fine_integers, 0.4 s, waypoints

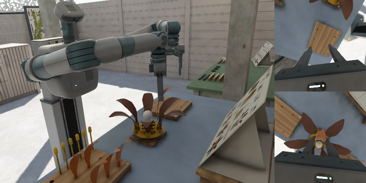R 609 30 217, 3 1 -100, 50 -87 1, 45. L 536 327 246, 0 0 -100, -87 -50 0, 73. Base. Camera 1031 -770 578, -53 77 -34, 83 55 -5
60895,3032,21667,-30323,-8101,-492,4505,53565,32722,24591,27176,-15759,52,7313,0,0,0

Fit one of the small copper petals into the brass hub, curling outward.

60924,3002,20814,-30324,-8077,-503,3505,53540,32747,24599,27181,-15764,46,7313,-16,2,2
